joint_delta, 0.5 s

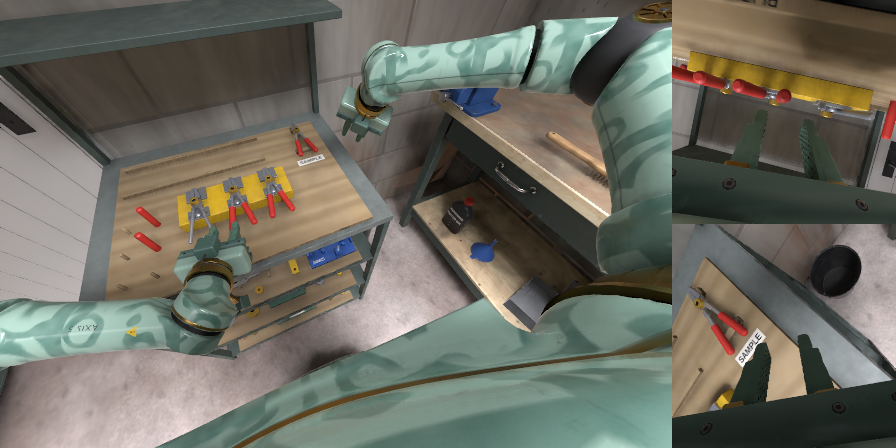R joints 111 46 -111 96 90 -66 113, 629 -254 125, 50 3 -87, -52 -79 -33, 29. L joints 78 36 -111 133 23 -114 -39, 474 103 82, 93 -11 -36, 11 99 -1, 34. Torso joints 280. Base. Camera 156 -25 482, 52 -20 -83, -36 -93 0

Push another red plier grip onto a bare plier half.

L597588612540781601405500 B500500500
